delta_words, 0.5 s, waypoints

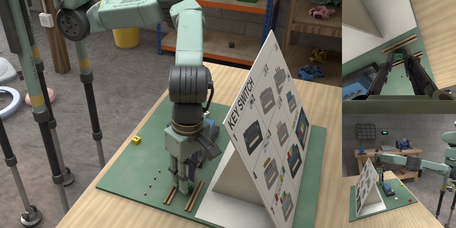R 30 598 573, 0 100 0, -75 0 -66, 27. Base. Camera 642, 0 59 81, 100 1 0

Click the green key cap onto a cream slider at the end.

R right 1 down 10 away 1 cw 1 B500500500
